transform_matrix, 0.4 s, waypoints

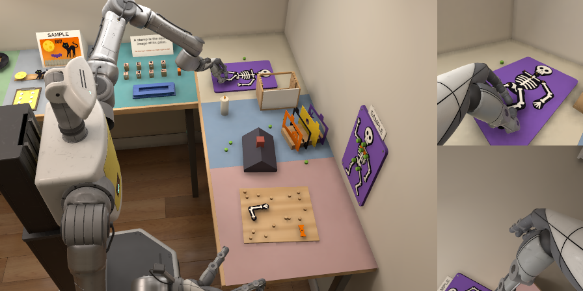R 434 -403 295, 84 54 3, 54 -84 0, 104, tips 9 -10 133, 25 112 135, 7 113 135, -11 113 131. L 589 611 32, 54 -28 -80, -48 -88 -1, 0, tips 18 -40 123, 18 -65 125, 7 -48 71, -11 -45 63. Base. Camera 303 -827 1233, 12 65 -75, 98 -18 0
right matrix: -0.022 0.540 0.842 0.434 -0.012 -0.842 0.540 -0.403 1.000 0.002 0.025 0.295; gripper: 0.104; thumb: 0.009 -0.010 0.133; index: 0.025 0.112 0.135; middle: 0.007 0.113 0.135; ring: -0.011 0.113 0.131
left matrix: 0.693 -0.482 0.536 0.589 -0.392 -0.876 -0.281 0.611 0.605 -0.015 -0.796 0.032; gripper: 0.000; thumb: 0.018 -0.040 0.123; index: 0.018 -0.065 0.125; middle: 0.007 -0.048 0.071; ring: -0.011 -0.045 0.063
base: 0.000 0.000 0.000

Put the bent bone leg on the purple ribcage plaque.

right matrix: -0.023 0.540 0.841 0.434 -0.013 -0.842 0.540 -0.403 1.000 0.001 0.027 0.295
left matrix: 0.694 -0.481 0.536 0.590 -0.391 -0.876 -0.281 0.608 0.605 -0.015 -0.796 0.032; thumb: 0.019 -0.045 0.121; index: 0.020 -0.059 0.122; middle: 0.007 -0.048 0.073; ring: -0.011 -0.045 0.064
